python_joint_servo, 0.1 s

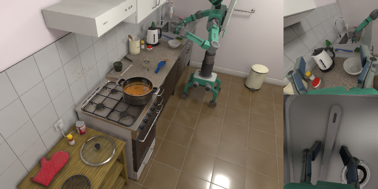R joints 64 29 86 58 98 52 -56, 609 -217 40, 7 35 -93, 98 -19 0, 49. L joints 132 114 70 109 -27 -63 106, 373 516 555, 59 -81 -7, -80 -56 -21, 116. Torso joints 406. Base. Camera -234 2651 1417, 34 -68 -65, -90 -44 -1
right.servo_j([1.125, 0.498, 1.509, 1.017, 1.702, 0.900, -0.984])
right.gripper.move(0.049)
left.servo_j([2.300, 1.998, 1.226, 1.901, -0.476, -1.103, 1.852])
left.gripper.move(0.116)
torso.move(0.406)
base.move(0.000, 0.000, 0.000)

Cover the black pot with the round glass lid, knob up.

right.servo_j([1.130, 0.500, 1.508, 1.024, 1.702, 0.903, -0.979])
